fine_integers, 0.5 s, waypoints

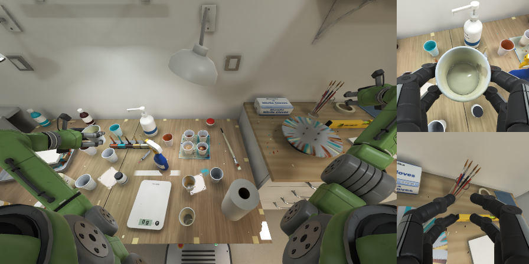R 625 -702 422, 79 -36 -50, -10 -88 47, 22, tips 18 -19 146, 18 19 146, -18 19 146, -18 -19 146. L 488 457 306, 71 -11 -70, -22 -97 -7, 46, tips 19 31 146, 18 -31 147, -18 -29 146, -18 29 147. Base. Head 0 48. Camera 111 0 752, 67 0 -74, 0 -100 0
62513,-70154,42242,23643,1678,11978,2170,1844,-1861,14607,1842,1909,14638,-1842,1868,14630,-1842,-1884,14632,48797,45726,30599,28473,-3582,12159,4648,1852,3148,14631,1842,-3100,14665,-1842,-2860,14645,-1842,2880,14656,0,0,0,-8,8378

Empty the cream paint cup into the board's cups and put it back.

62603,-70148,42178,23654,1677,11981,2148,1844,-1843,14597,1842,1864,14609,-1842,1907,14635,-1842,-1893,14628,55785,31720,30599,26159,-9662,11054,3276,1848,2671,14645,1842,-2407,14530,-1842,-2230,14519,-1842,2243,14527,29,-35,-4,23,8358
